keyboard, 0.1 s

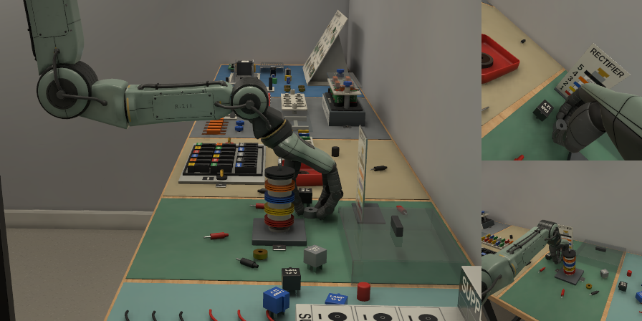R 138 496 1326, 0 100 0, 100 0 8, 20, tips 20 38 148, 28 77 149, 5 78 150, -17 74 146. Camera 515, 0 29 96, 100 0 0

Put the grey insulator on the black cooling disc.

> r4 x15
